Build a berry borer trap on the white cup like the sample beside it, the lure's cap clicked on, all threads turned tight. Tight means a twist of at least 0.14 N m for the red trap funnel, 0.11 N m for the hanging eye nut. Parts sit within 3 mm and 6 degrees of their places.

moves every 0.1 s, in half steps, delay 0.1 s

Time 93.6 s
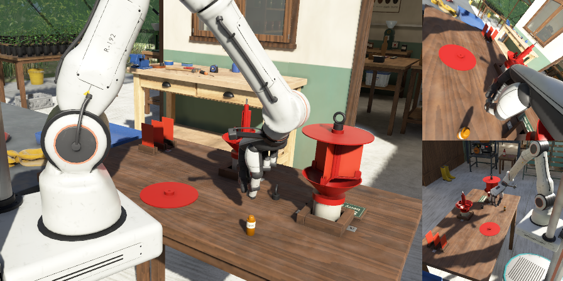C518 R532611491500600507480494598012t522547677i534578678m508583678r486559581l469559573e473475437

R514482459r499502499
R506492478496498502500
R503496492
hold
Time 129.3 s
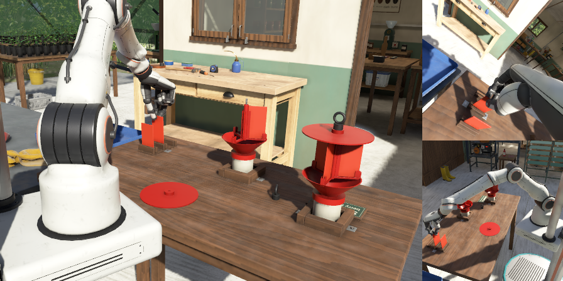C518 R452595626503600505554494584000t522557676i533577678m509575678r486557586l470557577e438497494

R572438464498514501500r500501496l500501497
R587444455498518501500
R591444453500518500500r499501497l500501497
R591446453499518498500
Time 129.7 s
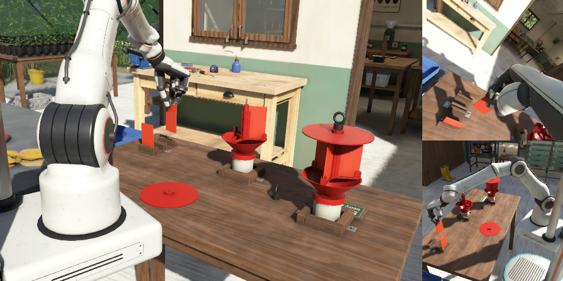C518 R469582617503600504564495576000t522557676i533577678m509574678r486558582l470558574e444490486

R589446454497520499500r499502498l500501498
R589446454497520499500
R591444453497518499500
R591444453497518499500i499492497r500502499
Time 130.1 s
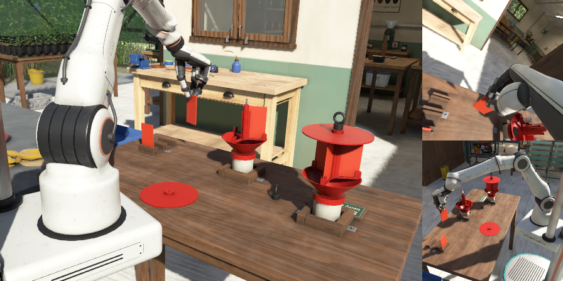C518 R487572609504600503573495568000t522557676i533577678m509574678r485560580l469559572e447486481

R589444454500518500500
R591444453499518498500
R591444453499520498500
R589446454497520499500
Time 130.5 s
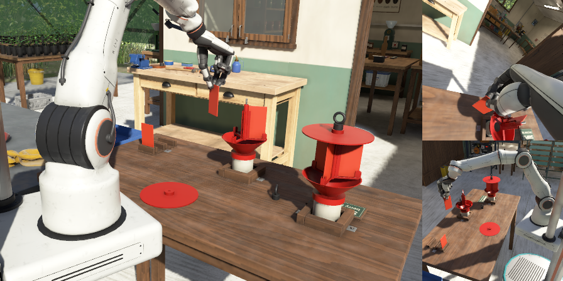C518 R507560599504600502582495557000t522557676i534577678m509574678r486561580l469559572e452483476

R589444454497518499500
R585448456499518498500
R580450458499516498500
R564460467499512498500
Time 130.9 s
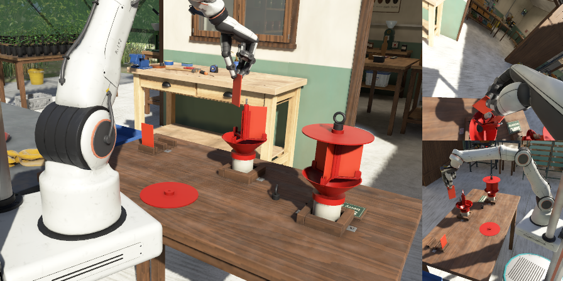C518 R526549590504600501589496545000t522557676i534577678m509574678r486561580l469559572e457483473

R546472475499510498500
R526484484
R511490491499502498500
hold
